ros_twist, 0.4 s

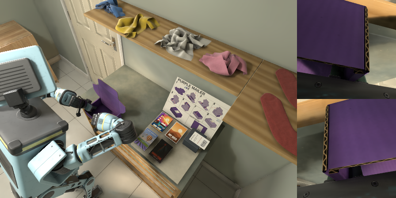R 453 -120 864, 52 -1 -86, -1 100 -1, 9. L 451 110 867, 53 0 -85, 0 100 0, 10. Base. Camera 103 -748 2015, 47 40 -79, 65 -76 1

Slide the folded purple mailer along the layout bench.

right_twist: {linear: {x: 0.000, y: 0.000, z: 0.000}, angular: {x: 0.00, y: 0.00, z: 0.00}}
right_gripper: {position: 0.000}
left_twist: {linear: {x: 0.000, y: -0.002, z: -0.016}, angular: {x: 0.00, y: 0.00, z: 0.00}}
left_gripper: {position: 0.009}
cmd_vel: {linear: {x: 0.000, y: 0.000}, angular: {z: 0.000}}
